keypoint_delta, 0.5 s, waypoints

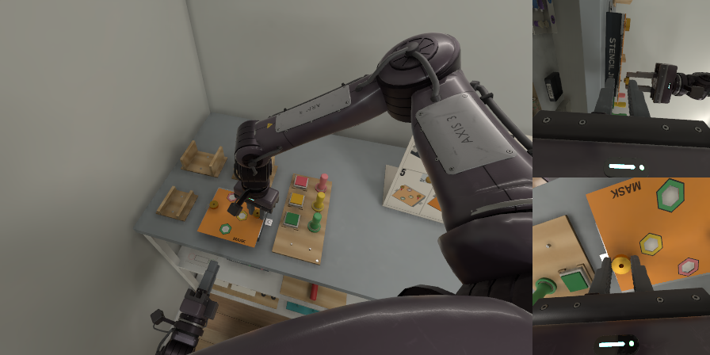R -25 625 354, 0 100 0, -89 0 46, 26. L -139 659 208, 27 -1 96, 0 -100 -1, 18. Base. Head -18 52. Camera 1553, 0 79 61, 100 0 0

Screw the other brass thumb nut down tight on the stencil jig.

R501504499495499505509499498 L501500500498501500498501500 B500500500
